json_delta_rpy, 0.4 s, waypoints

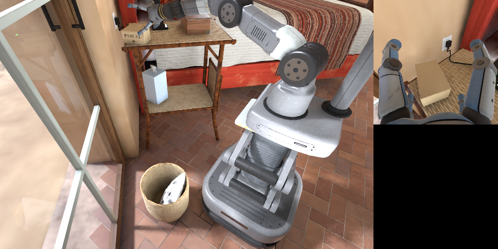R -67 -741 916, 3 -96 -28, -72 17 -67, 126, tips 0 -82 118, 82 0 118, 0 82 118, -82 0 118. Camera 660 28 1171, -60 -42 -68, -57 82 0

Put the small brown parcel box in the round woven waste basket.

{"arm": {"position": {"x": -9.0, "y": -4.5, "z": 2.8}, "rotation": {"roll": -1.5, "pitch": -1.1, "yaw": 0.7}, "thumb": {"thumb_x": 0.0, "thumb_y": 0.1, "thumb_z": -0.4}, "index": {"index_x": 0.3, "index_y": 0.0, "index_z": -0.1}, "middle": {"middle_x": 0.0, "middle_y": 0.2, "middle_z": -0.1}, "ring": {"ring_x": -0.3, "ring_y": 0.0, "ring_z": -0.2}}}
